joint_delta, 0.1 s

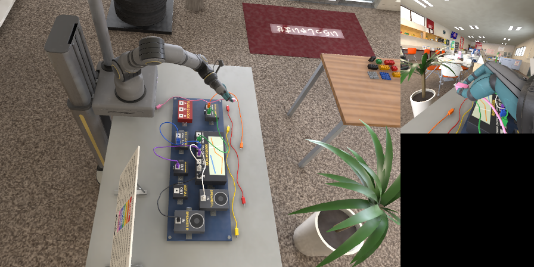R joints 51 36 65 127 59 -83 -6, 527 -90 235, 71 -23 -66, 8 -91 40, 3, tips 16 28 104, 13 48 105, 5 38 53. Torso joints 580. Base. Camera 275 -852 1184, 10 51 -85, 99 -1 11

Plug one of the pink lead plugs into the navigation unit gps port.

R593462418545335636405497t501524489i505476487 B500500500
